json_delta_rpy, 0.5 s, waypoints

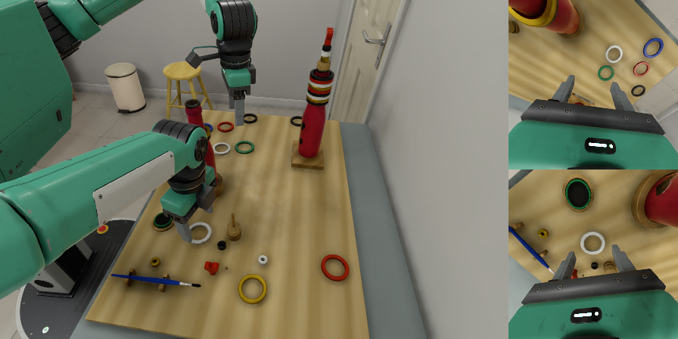R 515 -127 62, 1 0 -100, 35 94 1, 71. L 570 129 176, -1 -1 -100, -32 95 0, 70. Base. Camera 659 -464 542, -5 73 -69, 100 8 1

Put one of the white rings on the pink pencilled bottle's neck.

{"right": {"position": {"x": -0.1, "y": 0.3, "z": 0.3}}, "left": {"position": {"x": 17.0, "y": 172.8, "z": -88.4}, "rotation": {"roll": 0.2, "pitch": -0.3, "yaw": 0.8}}, "base": {"forward": 0.1, "left": 0.0, "turn_left": 0.0}}
